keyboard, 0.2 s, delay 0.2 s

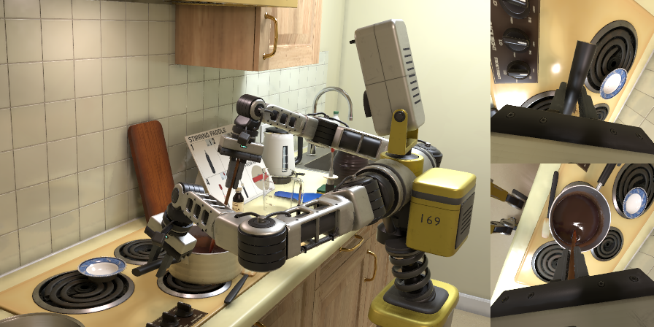R -18 435 1469, -20 97 -10, -96 -22 -19, 9. L -186 581 1246, -37 91 19, -77 -42 49, 23. Base. Camera 673, 1 25 97, 100 -4 0

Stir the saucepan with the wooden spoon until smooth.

R> d12 r1 s18 k2 l1 x9 L> x6
